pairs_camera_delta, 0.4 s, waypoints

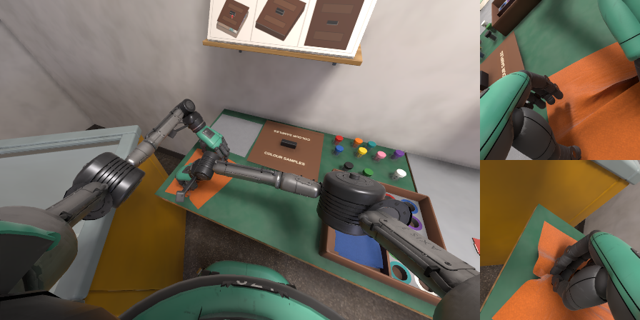R -188 108 615, 0 62 78, -88 -37 30, 0, tips 16 46 120, 21 57 125, 4 58 123, -12 54 122, -28 56 109. L -110 -13 686, 2 63 78, -89 -34 30, 70, tips 15 -4 124, 21 -89 126, 4 -89 125, -13 -90 122, -28 -91 108. Base. Head 8 46. Camera 560, -1 -62 -78

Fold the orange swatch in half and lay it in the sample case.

R: position x=+2 y=+4 z=+4 rotation rx=-0.2 ry=+0.4 rz=-0.2 thumb thumb_x=+2 thumb_y=+17 thumb_z=-8 index index_x=-1 index_y=-19 index_z=-7 middle middle_x=+0 middle_y=-5 middle_z=-1 ring ring_x=+0 ring_y=-3 ring_z=-1 little little_x=+0 little_y=-2 little_z=+0 | L: position x=-1 y=+8 z=+10 grip=+1 thumb thumb_x=+0 thumb_y=+0 thumb_z=+0 index index_x=+0 index_y=+0 index_z=+0 middle middle_x=+0 middle_y=+0 middle_z=+0 ring ring_x=+0 ring_y=+0 ring_z=+0 little little_x=+0 little_y=+0 little_z=+0 | head pan=+0.1 tilt=+0.0
